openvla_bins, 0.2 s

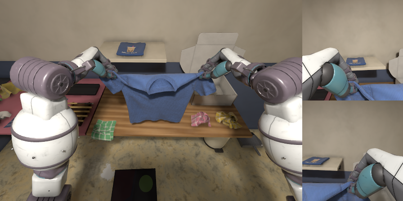R 206 -108 532, -46 22 86, 26 -90 36, 0, tips 21 46 154, 29 65 155, 6 60 154. L -151 -111 531, 45 23 87, 25 90 -36, 0, tips 18 -46 154, 31 -61 154, 6 -63 153. Base. Head 0 43. Camera 1504, 0 -73 -69

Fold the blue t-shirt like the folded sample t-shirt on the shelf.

128 128 128 128 128 128 0 128 128 128 128 128 128 128 128 128 128 128 128 128 128 128 0 128 128 128 128 128 128 128 128 128 99 128 128 128 128
